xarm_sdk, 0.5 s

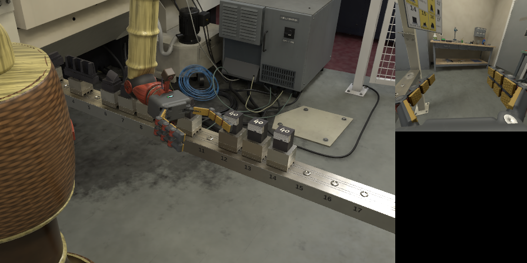R 478 -181 826, 30 -95 -7, -94 -30 14, 132. Base. Camera 156 -945 1378, 30 78 -55, 93 -36 0
arm.set_servo_cartesian([478.3, -180.9, 826.2, 116.1, -81.1, -8.5])
arm.set_gripper_position(850)
base.move(0.0, 0.0, 0.0)

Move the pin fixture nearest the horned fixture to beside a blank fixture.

arm.set_servo_cartesian([478.9, -180.3, 825.9, 116.6, -81.1, -9.0])
base.move(36.2, 97.0, -11.9)
